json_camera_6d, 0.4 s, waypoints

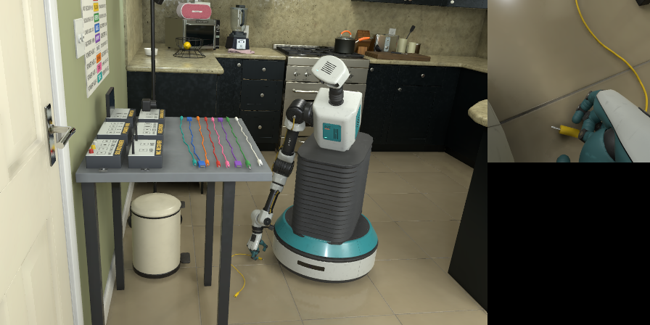R 98 514 2447, 37 77 51, -64 61 -46, 28, tips 16 17 107, 16 77 108, 6 44 74, -10 41 66, -22 39 60. Base. Camera 1338, 6 -94 -34
{"arm": {"position": [0.098, 0.514, 2.447], "rotation": [0.672, 0.154, -0.724, -0.639, 0.614, -0.463], "gripper": 0.028, "thumb": [0.016, 0.017, 0.107], "index": [0.016, 0.077, 0.108], "middle": [0.006, 0.044, 0.074], "ring": [-0.010, 0.041, 0.066], "little": [-0.022, 0.039, 0.060]}, "base": [0.000, 0.000, 0.000]}

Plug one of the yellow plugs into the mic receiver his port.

{"arm": {"position": [0.098, 0.514, 2.447], "rotation": [0.672, 0.153, -0.724, -0.639, 0.615, -0.463], "gripper": 0.012, "thumb": [0.023, 0.035, 0.108], "index": [0.016, 0.077, 0.107], "middle": [0.006, 0.044, 0.074], "ring": [-0.010, 0.041, 0.066], "little": [-0.021, 0.039, 0.060]}, "base": [0.000, 0.000, 0.000]}
